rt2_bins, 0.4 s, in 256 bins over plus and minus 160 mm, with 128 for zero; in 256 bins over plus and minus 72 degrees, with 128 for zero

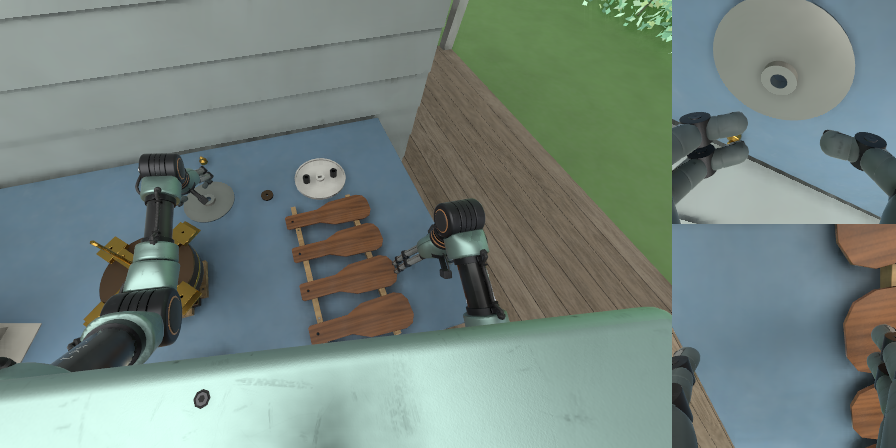R 359 -270 79, 0 0 -100, 0 100 0, 126, tips 0 -75 146, 12 74 147, -12 74 147. L 652 373 101, 43 18 -88, -66 73 -17, 49, tips 0 34 130, 12 -32 131, -12 -32 131. Base. Camera 120 -7 750, 50 -5 -87, -10 -99 0

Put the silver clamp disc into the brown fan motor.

0 128 128 128 128 128 128 0 128 128 128 128 128 128 128 128 128 132 121 115 133 130 115 156 128 128 128 128 128 128 128 128 128 128 128 128
